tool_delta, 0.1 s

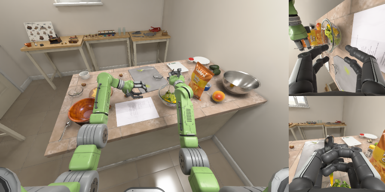R 203 431 660, -1 15 99, 100 -4 2, 0, tips 19 17 124, 18 -15 91, -18 -20 95, -18 9 121. L -10 502 543, 83 53 18, -52 85 -11, 42, tips 19 29 147, 18 -29 147, -18 -29 147, -18 29 147. Base. Head 0 45. Camera 650, 0 71 71, 100 0 0

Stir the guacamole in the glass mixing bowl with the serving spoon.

R491519484499495493500t500511489i500493498m500494499r500510492 L500500500500500500499t500499500i500500500m500500500r500500500
